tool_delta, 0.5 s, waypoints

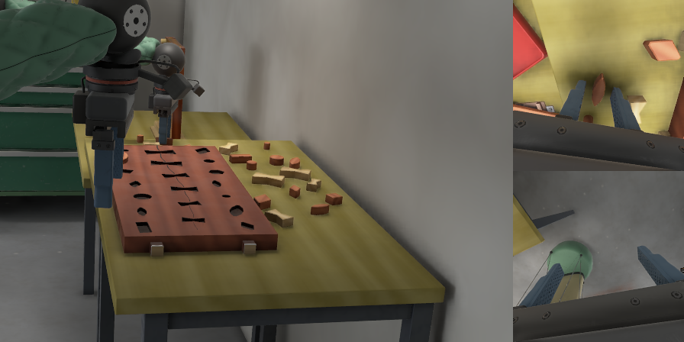R -161 334 1029, 0 100 0, 5 0 -100, 110. L -202 579 2213, 0 100 0, -8 0 -100, 38. Base. Camera 568, 2 28 96, 100 -8 0

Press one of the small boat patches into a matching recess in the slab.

R500500500500500500500 L500500500500500500462 B500500500
